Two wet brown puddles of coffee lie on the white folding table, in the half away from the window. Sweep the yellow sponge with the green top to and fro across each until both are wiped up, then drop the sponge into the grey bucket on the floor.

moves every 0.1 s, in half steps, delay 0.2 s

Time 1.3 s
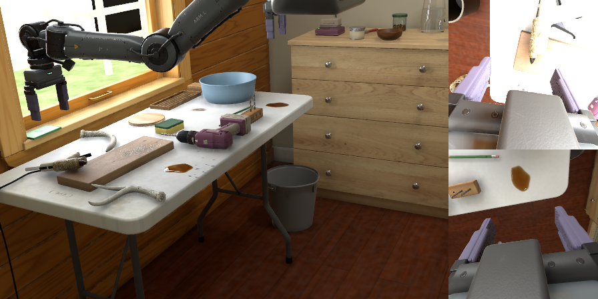C521 R547590784500600500550500587094e609493758 L373606613500600500550500587094e459562589

hold
B499500504
B498501514
B496502527
B494503540
B493504551
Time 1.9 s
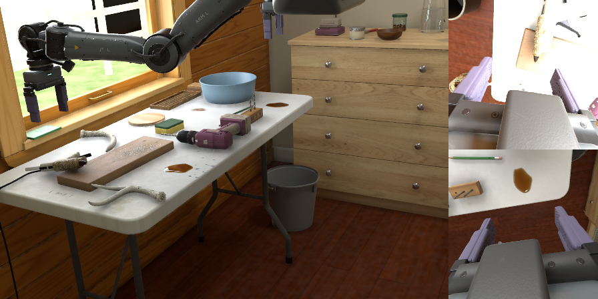C521 R542590783500600500548500588094e607493758 L374606608500600500548500588094e460562587

B492505561
B490505567
B489505571
B489505572
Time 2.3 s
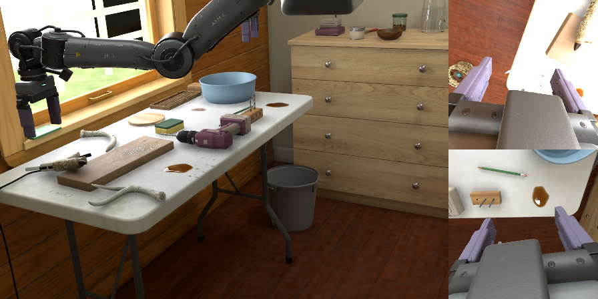C521 R517590774500600500532500595094e587493761 L380606573500600500532500595094e468562569

B490505572
B491505569
B491505562
B492504553
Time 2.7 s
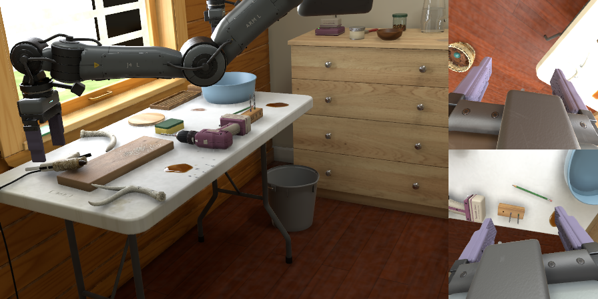C521 R491590759500600500513500599094e559493758 L396606534500600500513500599094e485562545

B494503543
B496502531
B498501517
hold
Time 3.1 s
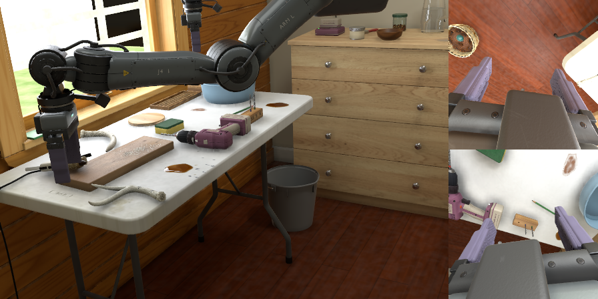C521 R469590740500600500495500600094e537493752 L417606502500600500495500600094e501562530

hold
hold
hold
L500500500
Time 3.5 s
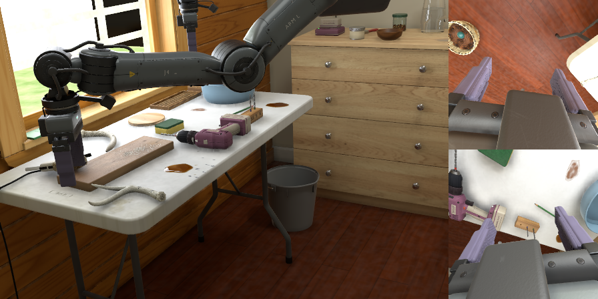C521 R467590738500600500493500600094e534493751 L419606500500600500493500600094e504562527

R500500502
R501502508
R502504516500500502500
R503506524501502504500
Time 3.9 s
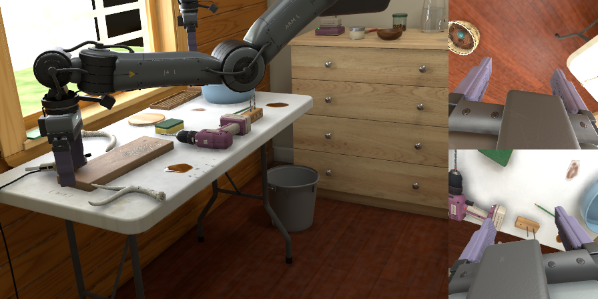C521 R467590738500600500493500600094e534493751 L419606499500600500493500600094e504562527

R504510532e519512508
R507516539500500502500e519516508
R508520543501500504500e523528509
R511528541499500504500e528540510
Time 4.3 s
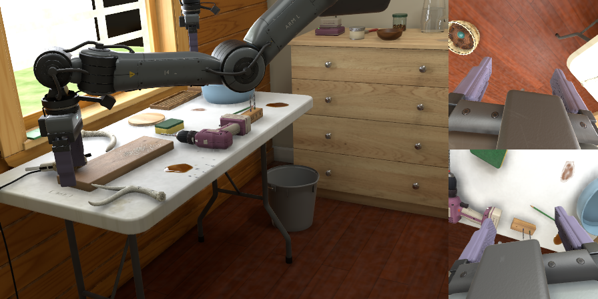C521 R468592744498600500494500600094e537496753 L419606499500600500493500600094e504562527

R513536539499498504500e525546507
R513544535498496502500
R512550527498494502500e517556504
R500500500500500500500e500500500
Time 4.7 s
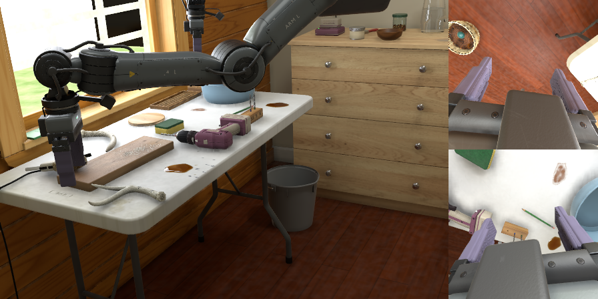C521 R470597753495600499493500600094e543504755 L419606499500600500493500600094e504562527

hold
hold
hold
hold
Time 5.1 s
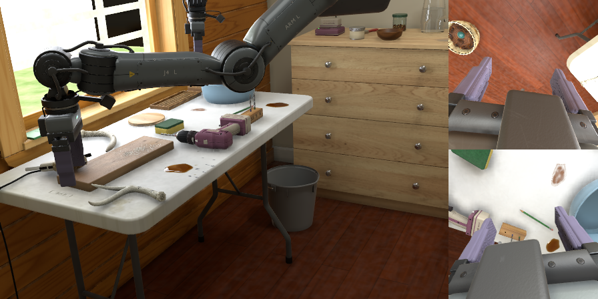C521 R471600754495600499492501600094e543506755 L418606500500600500493500600094e504562527

R500502500
R512520500500494500500e496474497
R528540500500490500500e500464498
R536558501502484500500e504486499
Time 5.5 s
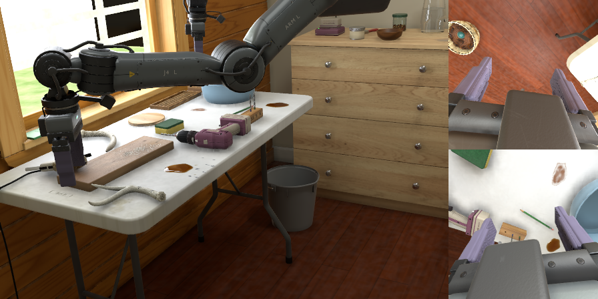C521 R471601754495600498492501600094e543506755 L419606499500600500493500600094e504562527

R536574495502480500500
R520576483500474498500
R494566472502468498500e518632498
R468554460502468498500
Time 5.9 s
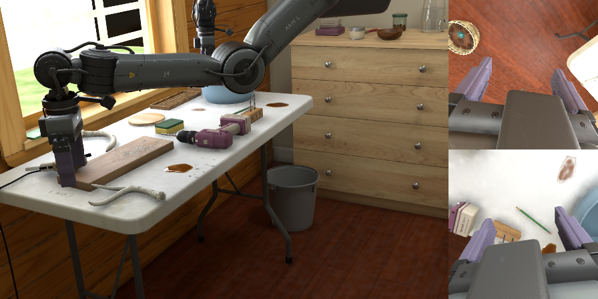C521 R479615754496600499478500598094e543504755 L419606499500600500493500600094e504563527

R443540447502466500500
R432534442502466500500e444596461
R426530441502466498500e426560459
R421528440502464498500e416534459 L500500500
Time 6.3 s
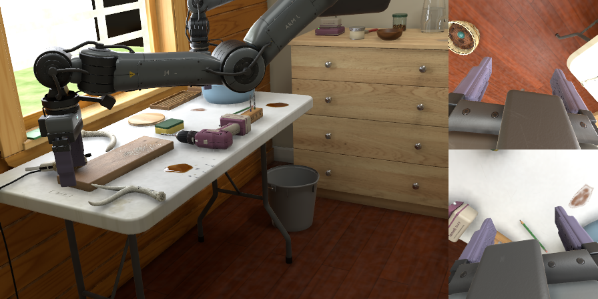C521 R470626744497600498454500589094e543533751 L419606499500600500493500600094e504562527

R422526442502464500500e414520457
R426528443502468500500e419518452
R430526447502470500500e427520449
R444522457502474500500
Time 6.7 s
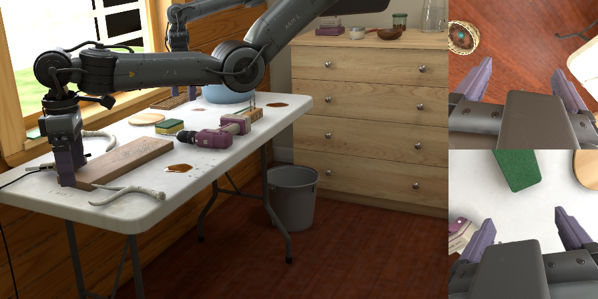C521 R453633731499600499432500573094e525542742 L419606499500600500493500600094e504562527

R457516467502480500500
R478508483500490500500
hold
hold
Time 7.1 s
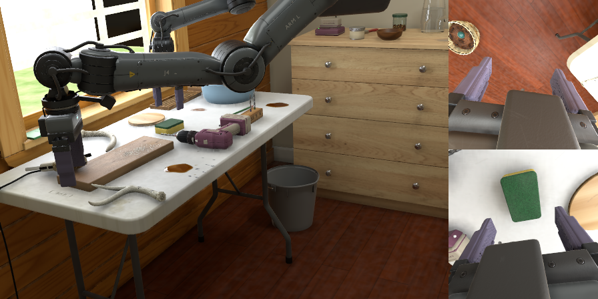C521 R442637722500600500420500560094e511546731 L419606499500600500493500600094e504562527

hold
R498524500500500500494
R498550500502500500489
R500560498
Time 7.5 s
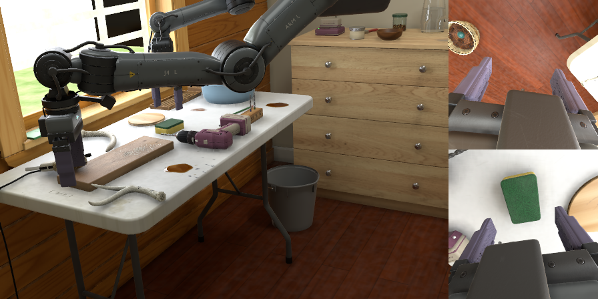C521 R442638722500600500420500560094e511546731 L419606499500600500493500600094e504562527

R498558500500498500500
R498552502
R500542500
R500522500
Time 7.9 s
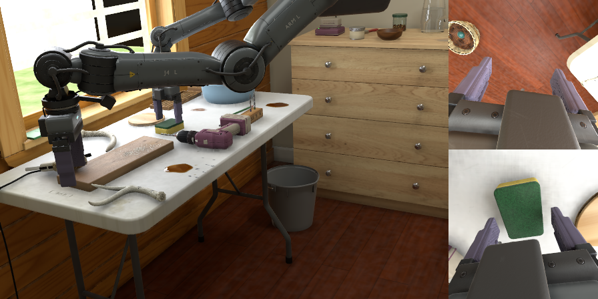C521 R441651722501600500419500559083e508551726 L419606499500600500493500600094e504562527

R500506500
hold
R500500500500500500460
R500500500500500500460
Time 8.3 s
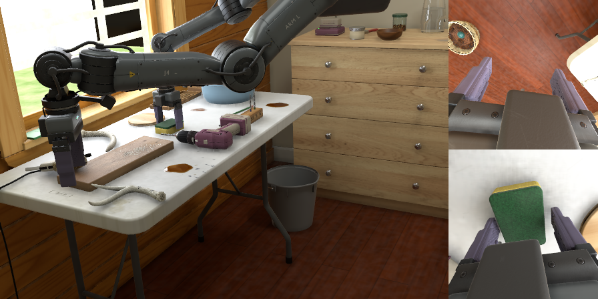C521 R441655722500600500419500559083e507553723 L419606499500600500493500600094e504562527

R500500500500500500460
hold
R500500500500500500471
hold
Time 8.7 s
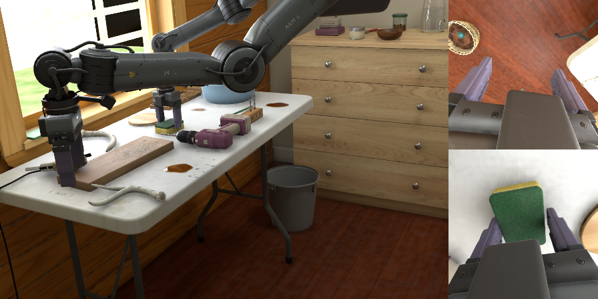C521 R441655722500600500419500559070e507553723 L419606499500600500493500600094e504562527

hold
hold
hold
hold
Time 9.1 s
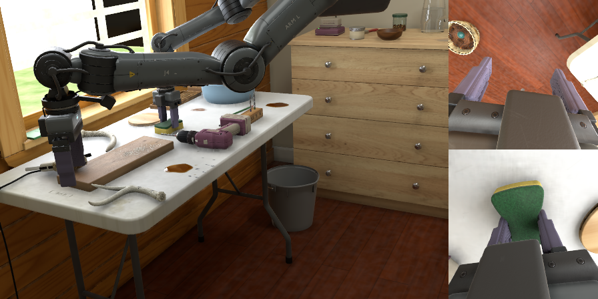C521 R441655722500600500419500559044e507553723 L419606499500600500493500600094e504562527

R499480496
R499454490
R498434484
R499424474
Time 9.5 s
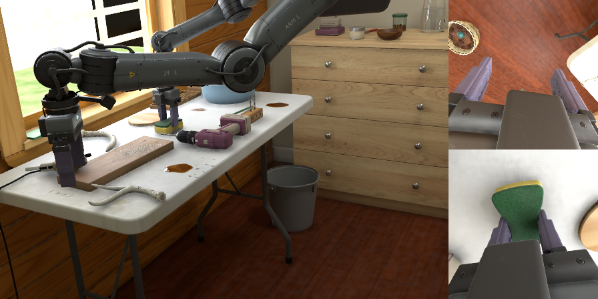C521 R441651721500600500419500559043e507552724 L419606499500600500493500600094e504562527

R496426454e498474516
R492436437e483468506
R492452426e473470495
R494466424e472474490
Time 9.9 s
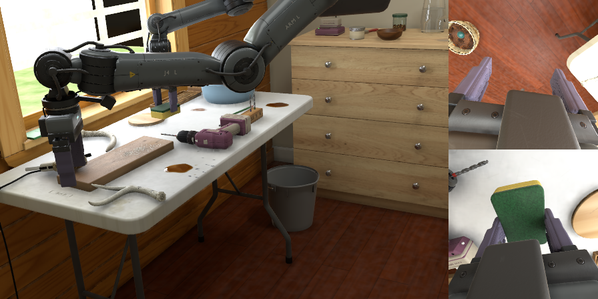C521 R440636713500600500419500559062e509547729 L419606500500600500493500600094e504562527

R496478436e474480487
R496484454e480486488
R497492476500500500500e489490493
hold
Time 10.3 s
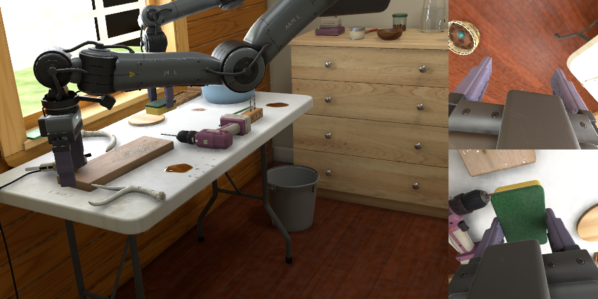C521 R439629698500600500419500559064e503541727 L419606499500600500493500600094e504562527

R500500500
hold
B500501501
B496505511
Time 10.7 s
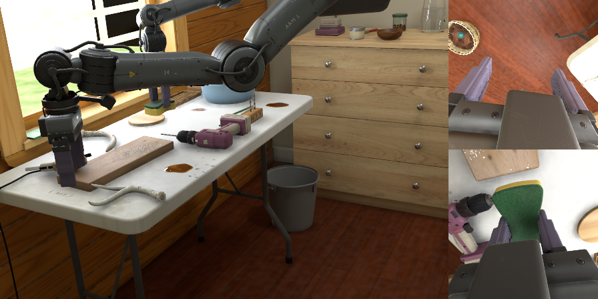C521 R439628697500600500419500559043e502540726 L419606499500600500493500600094e504562527

B491512528
B486518543
B484521548
B486519541
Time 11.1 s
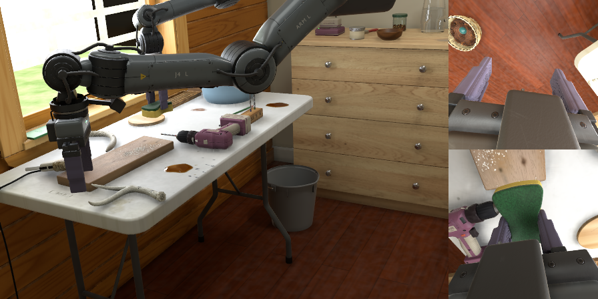C521 R437628686500600500416500554043e499540721 L428606488500600500487500599094e509562523

B492511525
hold
hold
hold
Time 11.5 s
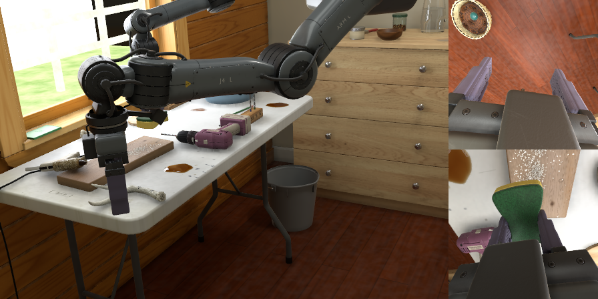C521 R436628664500600500411500545043e493540704 L448606466500600500477500597094e527562508

hold
hold
hold
R509504479e495498495
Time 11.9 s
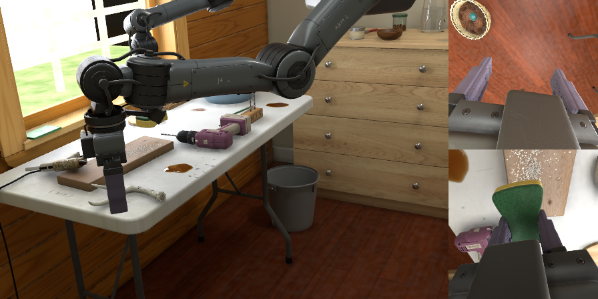C521 R435628666500600500411500545043e493540705 L447606468500600500477500597094e526562509

R518510455e491494489
R526512434500502500500e484490482
R530516423e479490475
R534524419500502500500e481504466
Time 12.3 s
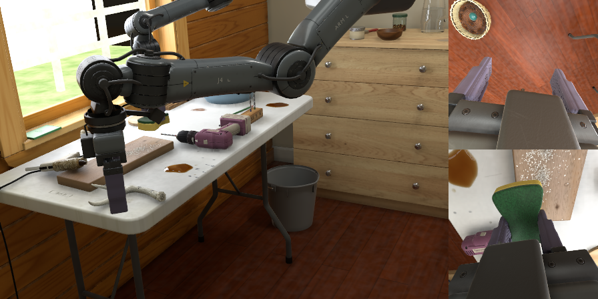C521 R438629659500600500411500546043e492540704 L447606468500600500477500597094e526562509

R534534421500504500500e487522459
R529552432
R523568447500504500500
R516572468
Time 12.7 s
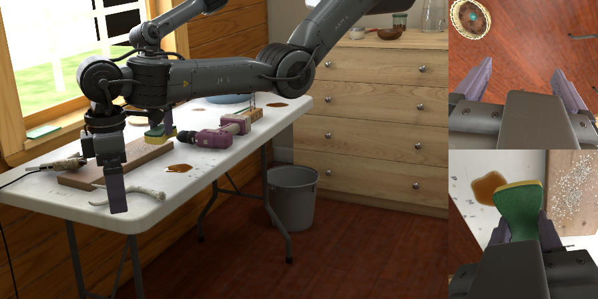C521 R445636641500600500412499548043e488541696 L447606468500600500477500597094e526562509

R506566485498502500500
R499556496498502500500
R504544497
R516524482
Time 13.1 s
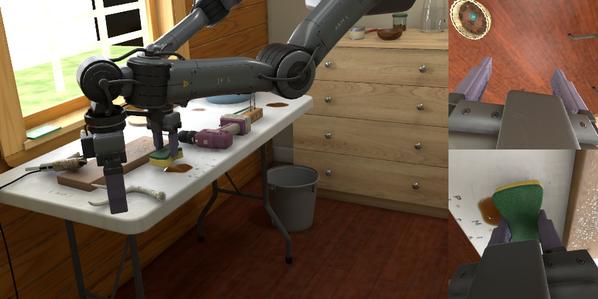C521 R448651635500600500413500550043e488549688 L447606468500600500477500597094e526562509

R536508465
R566506449
R588504446
R584504463e511512505
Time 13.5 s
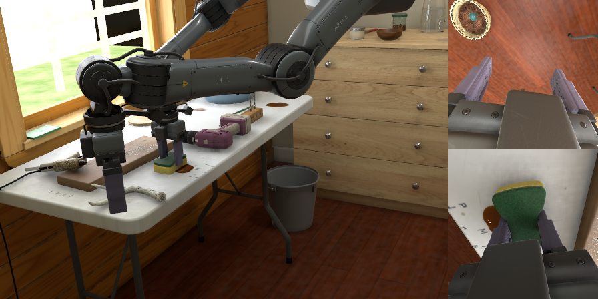C521 R453655630499600500413499550043e489552685 L446606468500600500477500597094e526562509

R562504484
R520502512
R482504535
R442502552
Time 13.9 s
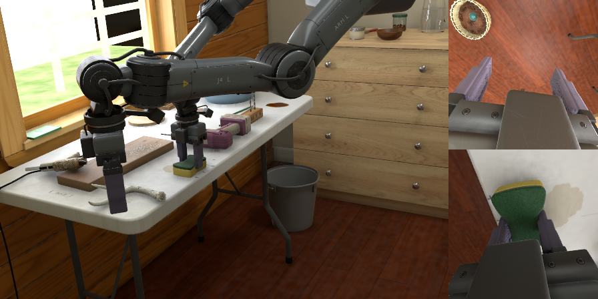C521 R467655624499600500413499550043e491555686 L447606468500600500477500597094e526562509

R417502557
R421500541
R442500518
R481502490
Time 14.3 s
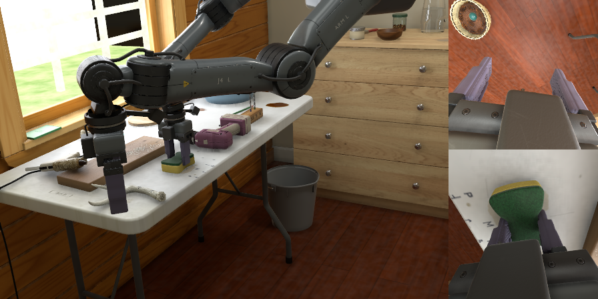C521 R454655634500600500413500550043e491553689 L447606468500600500477500597094e527562509

R520502467
R560502452
R586502446
R582504463
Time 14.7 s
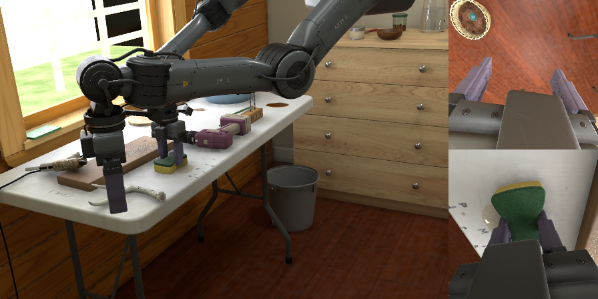C521 R453655630500600500413500550043e489552685 L446606468500600500477500597094e526562509

R560502484
R522502513e504496514
R482504535
R440502550
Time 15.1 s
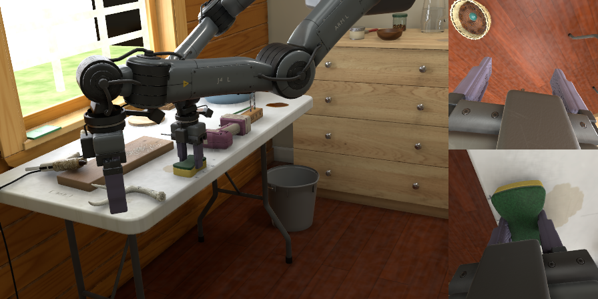C521 R467655624499600500413499550043e492556686 L447606468500600500477500597094e526562509

R417502555
R421500541
R438496522
R467478508
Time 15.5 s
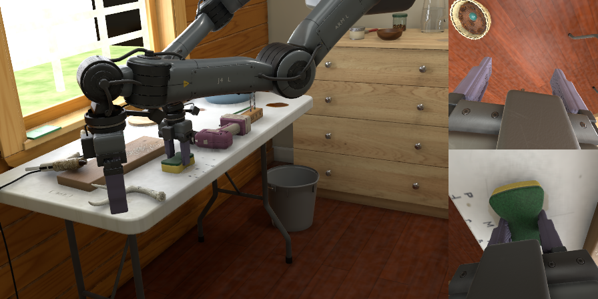C521 R454655634500600500413500550043e491553688 L447606468500600500477500597094e527562509

R486452504
R497428504
R497412506
R493410525e489446538
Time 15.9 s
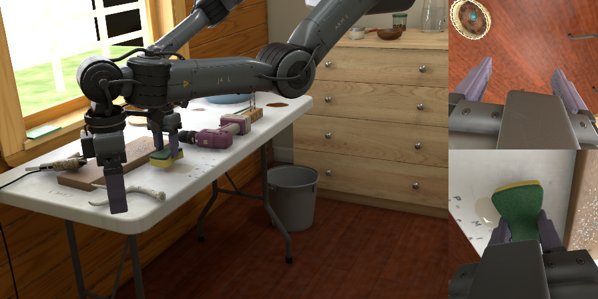C521 R448648635500600500413500550043e488549688 L447606468500600500477500597094e526562509

R490418548e488426548
R487436572e501432554
R485454587e515452556
R485464589
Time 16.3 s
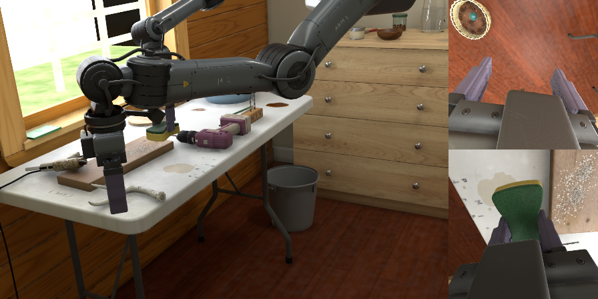C521 R446629643499600500413499550043e487538697 L447606468500600500477500597094e526562509

R485468583
R487472566
R490480548
R495490525
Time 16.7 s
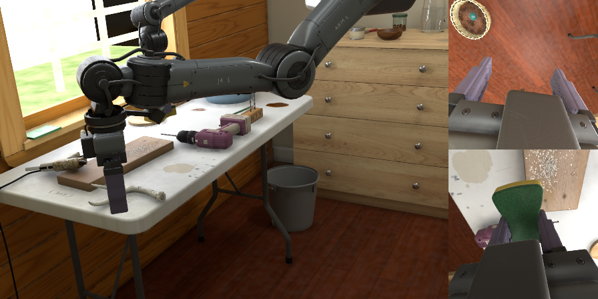C521 R443621662500600500413500550043e491529709 L447606468500600500477500597094e526562509

hold
hold
hold
B498498501
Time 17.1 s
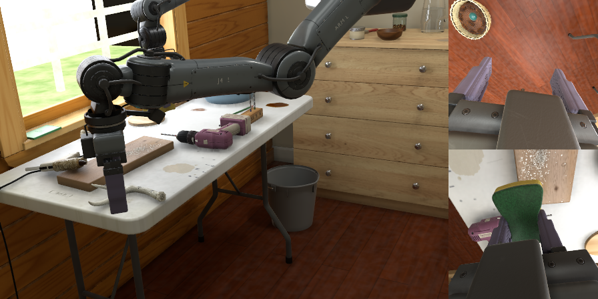C521 R442619666500600500413500550043e493527712 L447606468500600500477500597094e526562509

B494494502
B489489504
B485485506
B482481508
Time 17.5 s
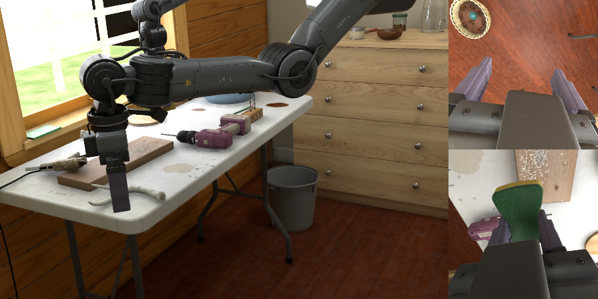C521 R443620667500600500413500550043e494527713 L448606469500600500477500597094e528562510

B478478510
B473474511
B470470512
B467466514
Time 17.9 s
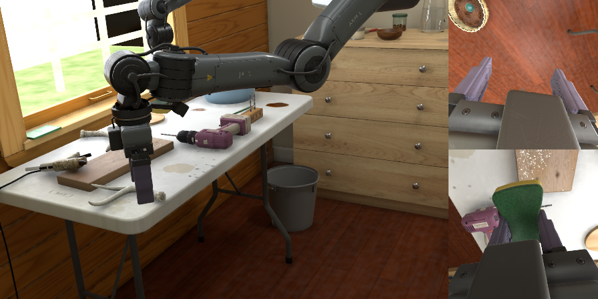C521 R448619674500600500412500547043e497527721 L458606476500600500474500597094e536562518

B464463516
B461461517
B459458517
B456456518
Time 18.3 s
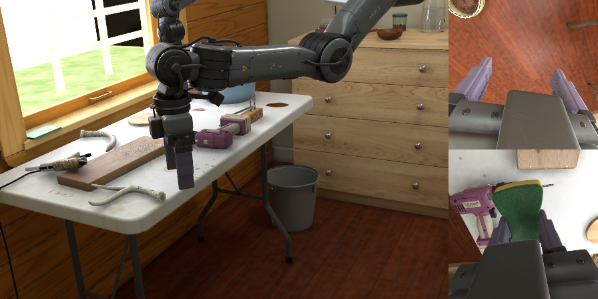C521 R456620687500600500410500543043e503527735 L476606489500600500470500595094e550562534

B454454519
B453452520
B452450521
B451449521
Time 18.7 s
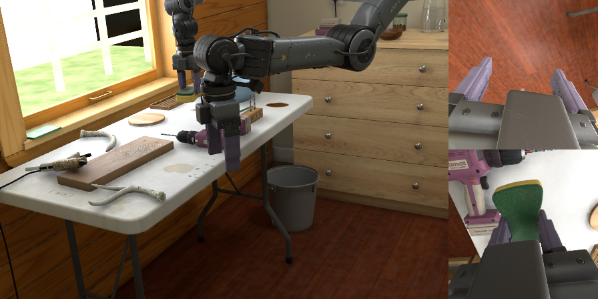C521 R466620704500600500407500538043e509527754 L497606508500600500465500594094e568562556

B450449521
B450449522
B450448522
B450449521
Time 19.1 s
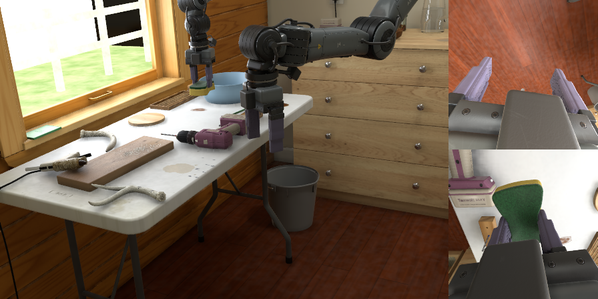C521 R474620721500600500405500533043e515527776 L516606527500600500459500591094e587562583

B451450521
B452451520
B454453520
B456455519
